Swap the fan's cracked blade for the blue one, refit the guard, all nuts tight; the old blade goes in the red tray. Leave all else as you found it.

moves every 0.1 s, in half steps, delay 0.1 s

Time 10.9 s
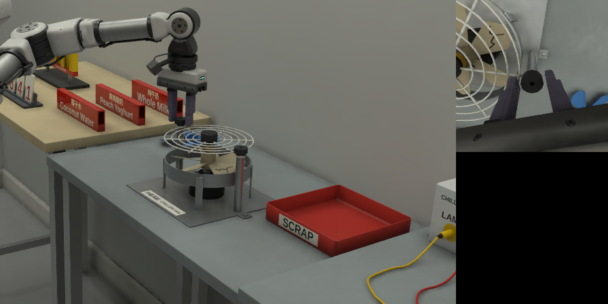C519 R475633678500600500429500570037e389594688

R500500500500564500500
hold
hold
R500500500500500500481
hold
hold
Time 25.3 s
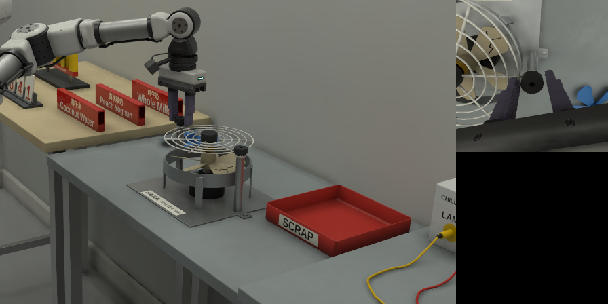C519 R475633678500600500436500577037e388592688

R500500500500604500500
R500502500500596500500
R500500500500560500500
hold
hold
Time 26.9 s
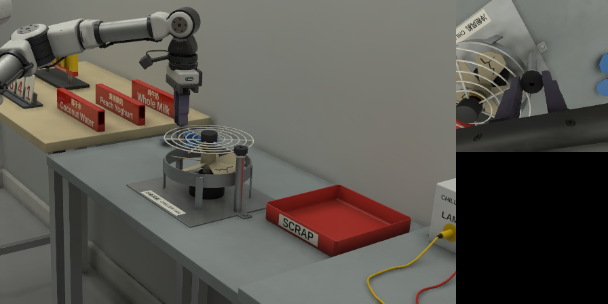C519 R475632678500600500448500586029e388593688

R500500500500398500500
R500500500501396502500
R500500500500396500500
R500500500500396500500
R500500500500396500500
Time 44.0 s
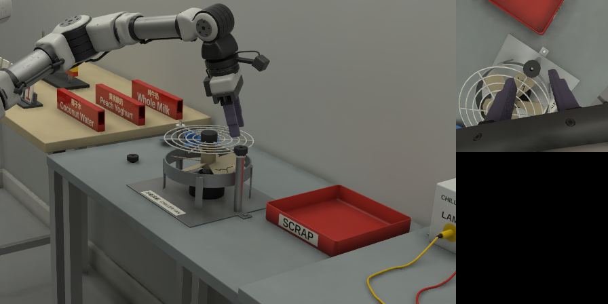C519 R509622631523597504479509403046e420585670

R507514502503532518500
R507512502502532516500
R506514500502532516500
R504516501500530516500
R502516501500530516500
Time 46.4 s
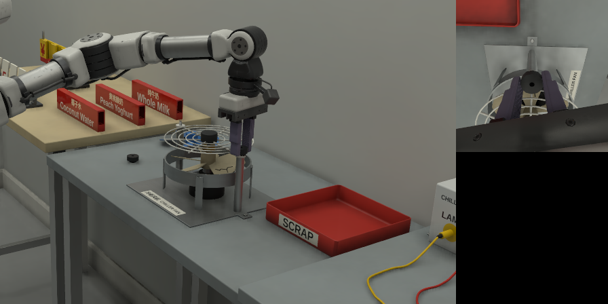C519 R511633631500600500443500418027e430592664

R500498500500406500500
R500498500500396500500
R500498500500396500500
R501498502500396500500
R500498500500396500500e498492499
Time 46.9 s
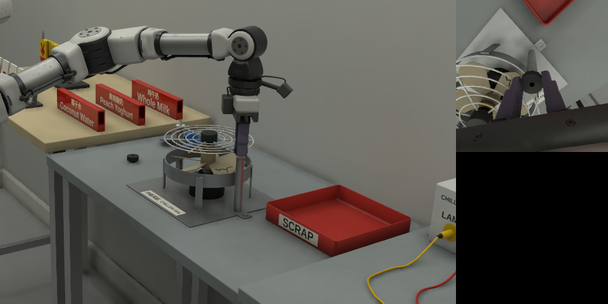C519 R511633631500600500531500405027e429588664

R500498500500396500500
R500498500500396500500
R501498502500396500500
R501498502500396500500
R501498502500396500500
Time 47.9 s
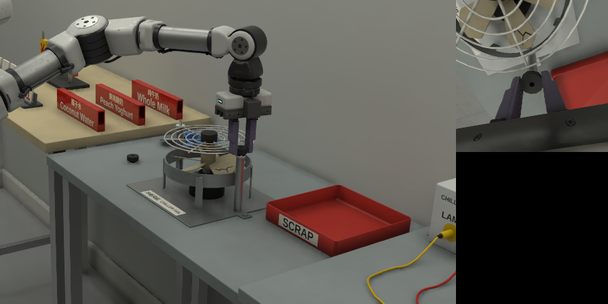C519 R511633631500600500576500564027e427582662

R501498502500460500500
hold
hold
hold
hold
hold
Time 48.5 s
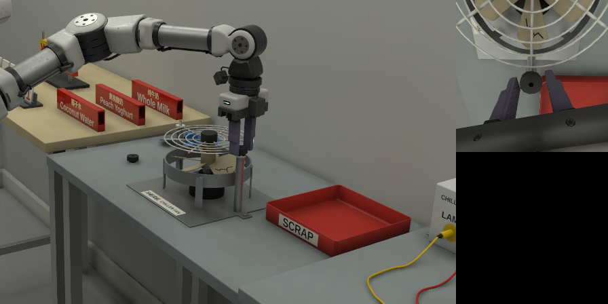C519 R511633631500600500564500577037e427582662

hold
R499500498500544500500
R499500498500586500500
R500500500500602500500
R501500502500604500500
R500502500500604500500
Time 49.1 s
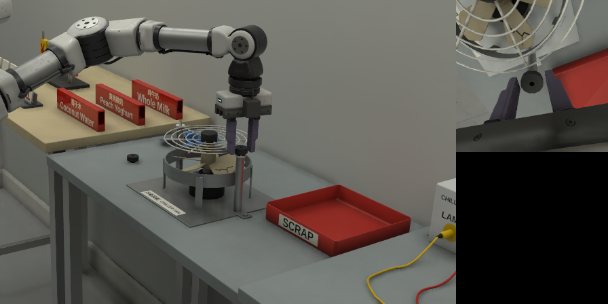C519 R511633631500600500599500517037e428585663

R500500500500604500500
R500500500500604500500
R500500500500602500500
R499500498500602500500
R499500498500604500500
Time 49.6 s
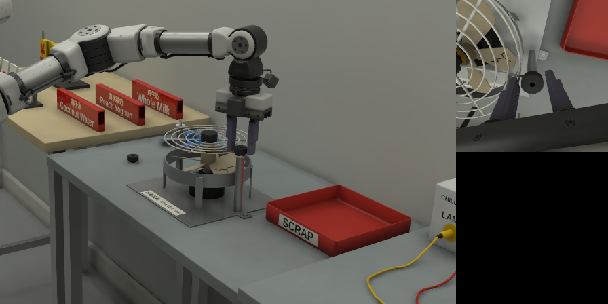C519 R511633631500600500576500435037e429589664

R500500500500604500500
R500502500500604500500
R500502500500602500500
R500500500500602500500
R500500500500604500500
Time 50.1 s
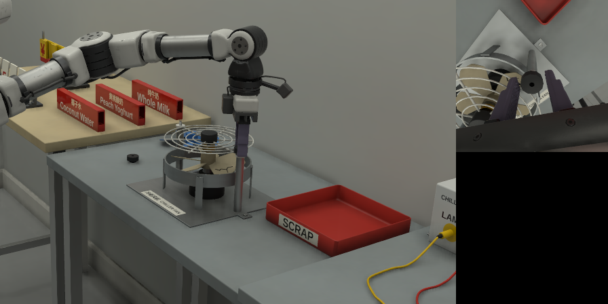C519 R511633631500600500490500401037e430592664

R500500500500604500500
R500500500500604500500e503520503
R500500500500604500500e502502499
R501500502500602500500e496488499
R499498502500602500500
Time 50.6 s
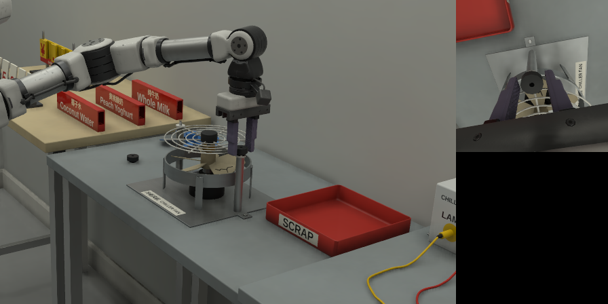C519 R511633631500600500412500453037e430594664

R500500500500604500500
R500502500501604502500
R500500500501602502500
R500498500500602500500e498494501
R500500500500604500500e498484499
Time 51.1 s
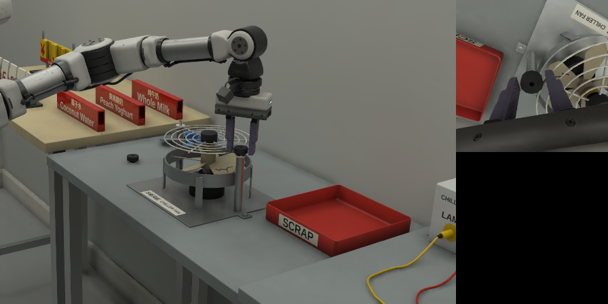C519 R511633631500600500411500546037e430595664

R500500500500604500500
R500500500500604500500
R500502500500604500500
R500500500500602500500
R500500500500596500500
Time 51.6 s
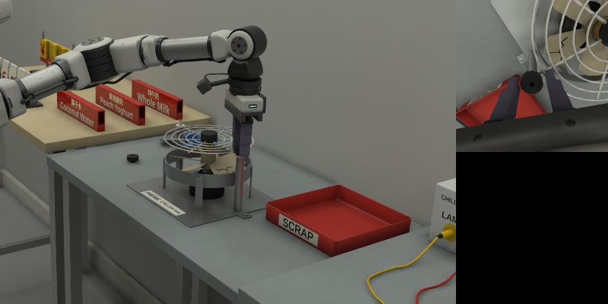C519 R511633631500600500488500599037e430595665

R500500500500560500500
R500500500500522500500
hold
R500500500500500500481
hold
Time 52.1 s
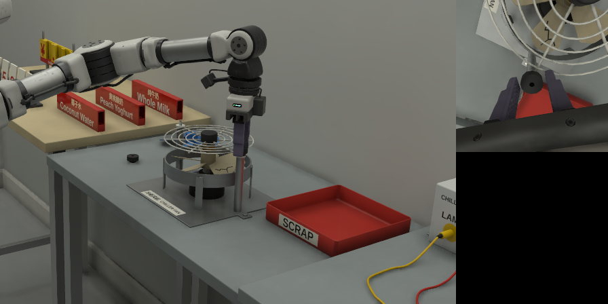C519 R511633631500600500525500597037e431596665

hold
hold
hold
hold
R500500500500492500500
R500500500500456500500
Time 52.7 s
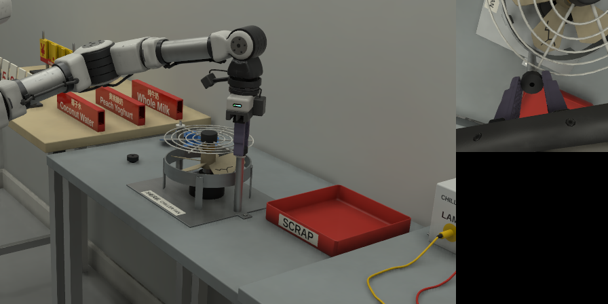C519 R511633631500600500522500597029e431596665

R500500500500418500500
R500500500500400500500
R500500500500398500500
R500500500500396500500
R500500500500396500500
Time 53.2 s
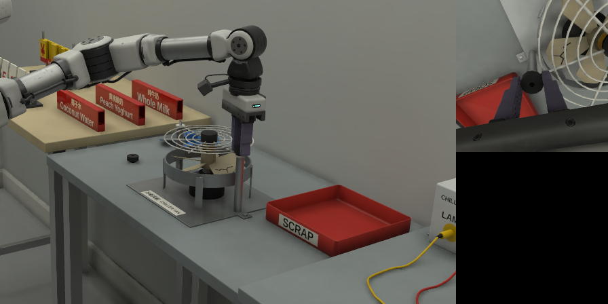C519 R511633631500600500439500579029e430593664

R500500500500396500500
R501500502500396500500
R501500502500396500500
R501500502500396500500
R500498500500398500500
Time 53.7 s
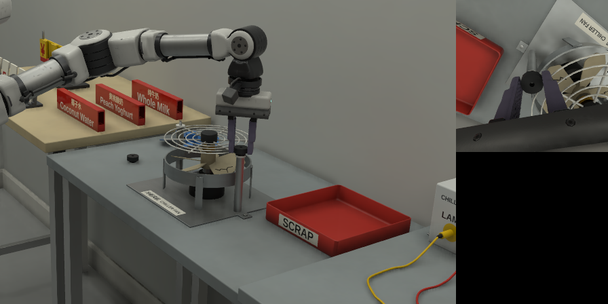C519 R511633631500600500400500494029e429590664

R500498500500398500500
R501498502500396500500
R501498502500396500500
R501498502500396500500
R500498500500396500500
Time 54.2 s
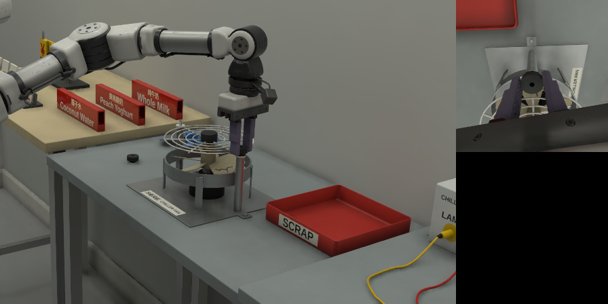C519 R511633631500600500448500415029e428586663

R500498500500396500500
R500498500500398500500
R500498500499398498500
R500498500500396500500e499504502
R500498500500396500500
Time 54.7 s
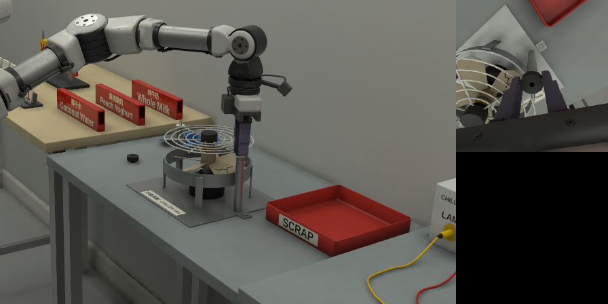C519 R511633631500600500541500409029e427583662

R500498500500396500500e499496498
R500498500500396500500e501506502
R500498500500396500500
R500498500500396500500
R500498500500398500500e501504502
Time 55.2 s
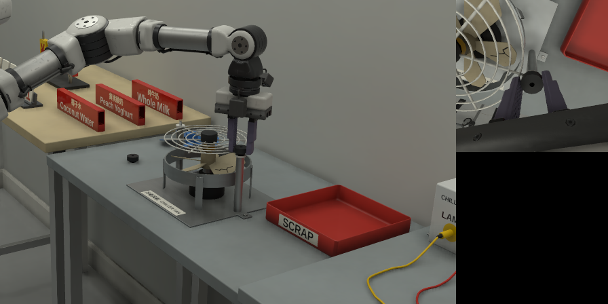C519 R511633631500600500599500483029e427582662

R500498500500398500500
R500498500500396500500
R500498500500396500500e496486495
R500498500500404500510
R500498500500440500508
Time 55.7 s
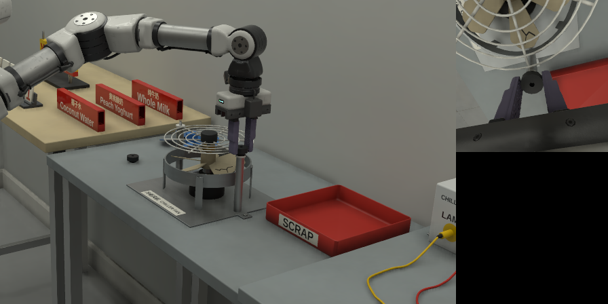C519 R510633631500600500571500570029e427580661

R502498499500478500500
hold
hold
hold
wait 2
R498500501500546500500
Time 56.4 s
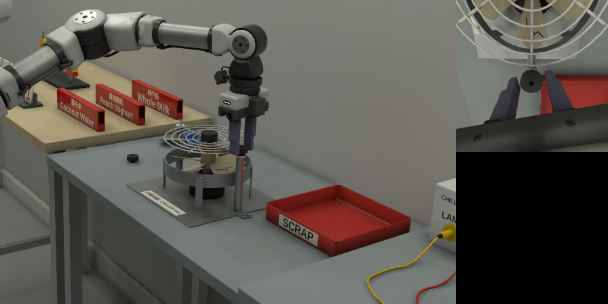C519 R511633631500600500564500577037e427580661

R498500501500592500500
R500502500500608500500
R502502499500610500500
R500500500500610500500
R500500500500610500500
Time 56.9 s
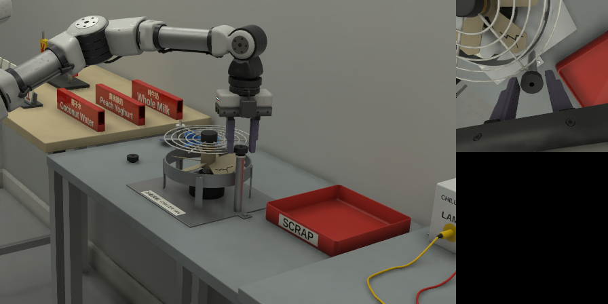C519 R511633631500600500600500502037e428585663

R500500500500610500500
R500500500500610500500
R500500500500610500500
R500500500500610500500
R500502500500610500500
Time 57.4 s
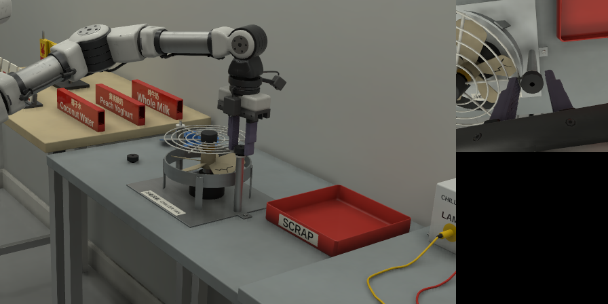C519 R511633631500600500553500415037e429589664

R500502500500610500500
R500500500500610500500
R500500500500610500500
R500500500500610500500
R500500500500610500500
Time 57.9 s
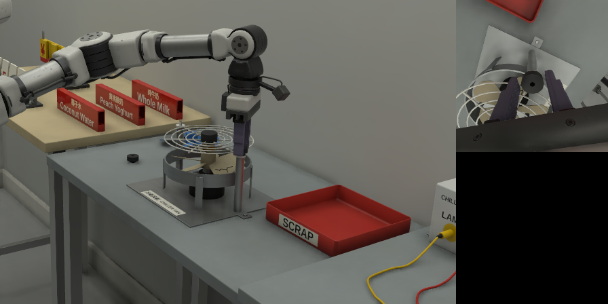C519 R511633631500600500454500411037e430593664

R500500500500610500500
R500500500500610500500
R500500500500610500500e500498500
R500500500500610500500
R500500500500610500500
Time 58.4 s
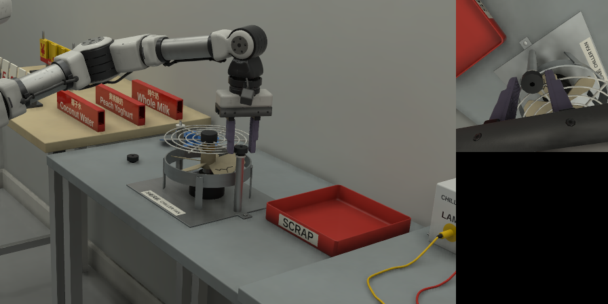C519 R511633631500600500400500494037e430594664

R500500500500610500500
R500500500500610500500
R498500501501610502500e496492499
R500500500501610502500e495482497
R500500500500610500500
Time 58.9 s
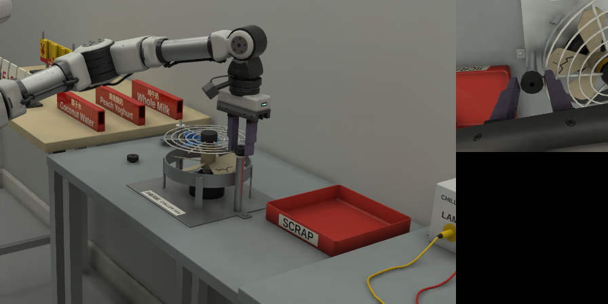C519 R511633631500600500444500583037e430594664

R500500500500610500500
R500502500500602500500
R500500500500564500500
R500500500500524500500
hold
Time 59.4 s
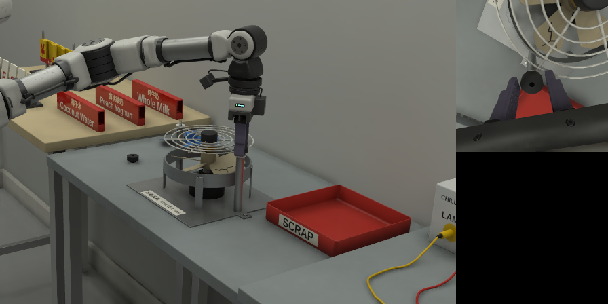C519 R511633631500600500520500598037e430595664

R500500500500498500481
hold
R500500500500500500500
hold
hold
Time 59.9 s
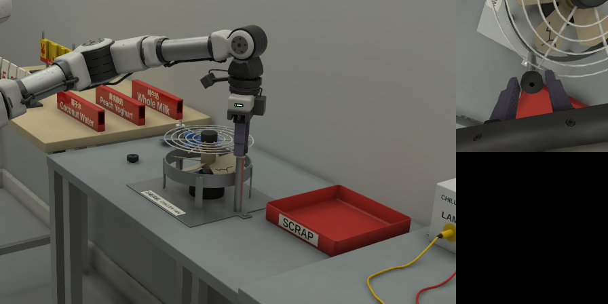C519 R511633631500600500520500598029e431595664

hold
R500500500500492500500
R500500500500454500500
R500500500500412500500
R500500500500394500500
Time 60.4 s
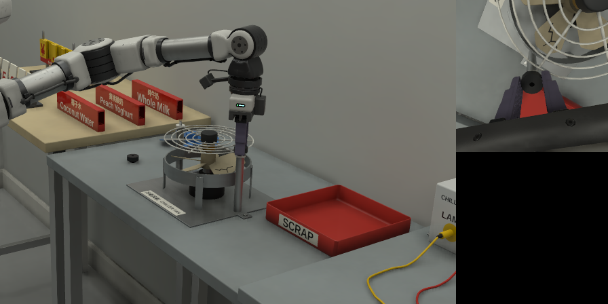C519 R511633631500600500497500600028e430594664

R500500500500390500500
R500500500500390500500
R500500500500390500500
R500500500500390500500
R500498500500390500500
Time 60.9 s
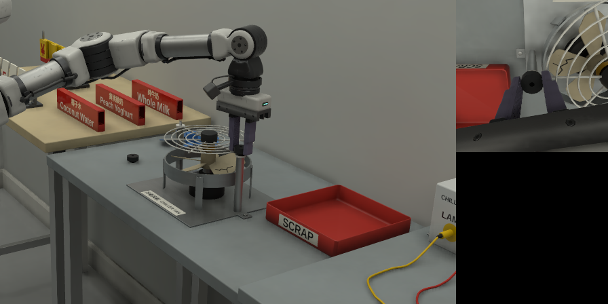C519 R511633631500600500413500549028e429591664

R500498500500390500500
R500498500500390500500
R501498502500390500500
R501498502500390500500
R500498500500390500500
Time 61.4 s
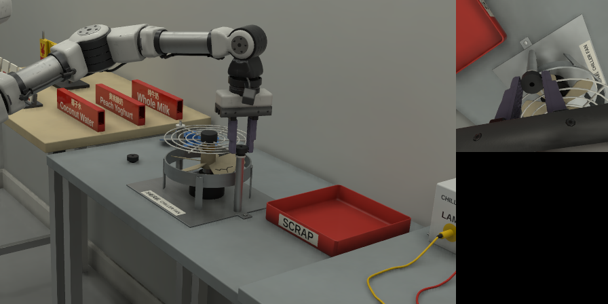C519 R511633631500600500413500450028e428587663

R500498500500390500500
R500498500500390500500
R500498500500390500500
R500498500500390500500e499498498
R500498500500390500500
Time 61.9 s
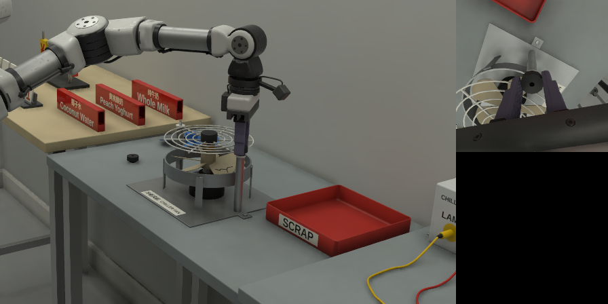C519 R511633631500600500498500400028e427583662

R500498500500390500500e498496499
R500498500500390500500e501504502
R500498500500388500500
R500498500500388500500e498494499
R500498500500390500500e501506502
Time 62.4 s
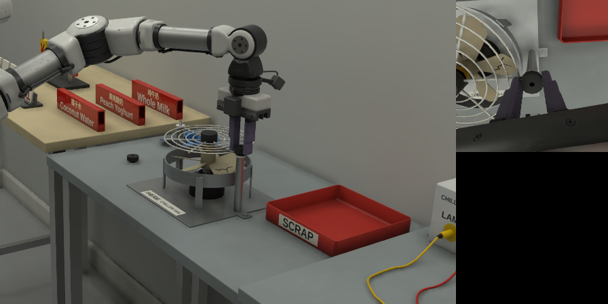C519 R511633631500600500585500448028e427582662

R500498500500390500500
R500498500500390500500e498494499
R500498500500390500500e501506502
R500498500500390500500
R500498500500398500510
